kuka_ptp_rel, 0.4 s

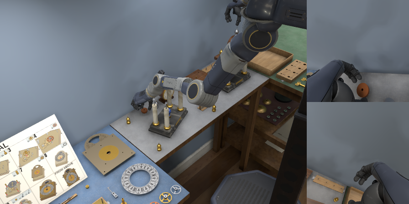R joints 90 85 -105 120 44 -59 65, 416 -364 1133, 0 0 -100, 93 -36 0, 42, tips 14 18 124, 24 75 125, 6 75 125, -10 40 66, -22 39 59. L joints 24 36 -64 44 3 -37 66, 609 196 853, 5 -12 -99, -92 -39 0, 42, tips 15 -18 124, 23 -75 125, 6 -75 125, -10 -40 67, -22 -39 60. Torso joints 794. Base. Camera -210 1108 1889, 49 -60 -63, -80 -59 -7

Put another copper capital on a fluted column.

R: PTP_REL {A1 0.00, A2 -0.08, A3 -0.09, A4 -0.03, A5 -0.13, A6 0.04, A7 0.03}
R: GRIP(42.1)
L: PTP_REL {A1 -1.55, A2 0.33, A3 -0.19, A4 -3.26, A5 0.02, A6 2.38, A7 1.47}
L: GRIP(42.3)
